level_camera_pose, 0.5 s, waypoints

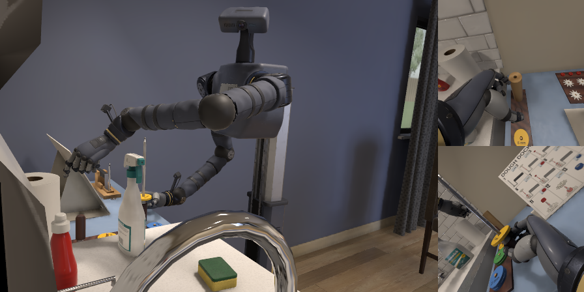R -256 464 1285, -5 3 -100, -99 -16 4, 22, tips 15 28 124, 21 65 126, 6 66 126, -11 63 122, -28 61 109. L -401 287 1047, -36 89 28, 61 0 80, 53, tips 15 -1 125, 15 -93 125, 6 -44 74, -10 -40 66, -22 -39 60. Base. Camera 535, 1 17 99, 100 -7 0
R436616571495503400401484504022t500500500i500500500m500500500r500500500l500500500 L400572512464589528561500580053t500500500i500500500m500500500r500500500l500500500 B500500500

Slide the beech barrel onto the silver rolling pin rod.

R436617572495504400401485504007t499530488i499481493m500493498r500496499 L383571499460590520547501588053i500499500r500500499l501500500
